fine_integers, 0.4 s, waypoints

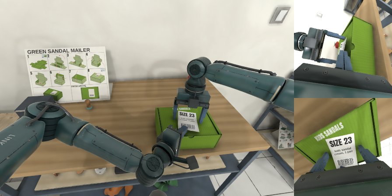R 507 -130 100, -13 2 -99, -11 -99 0, 93. L 443 -106 102, 81 -56 -18, -20 3 -98, 0. Base. Head 4 38. Camera 115 6 496, 79 6 -61, 7 -100 0
50685,-13041,9991,-31181,1736,2024,9349,44258,-10555,10208,-10379,17939,-15613,30,0,0,0,721,6590

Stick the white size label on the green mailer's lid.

50689,-13035,9390,-31232,1746,2077,9403,44258,-10556,10111,-10401,17954,-15604,4,-5,-10,1,702,6590
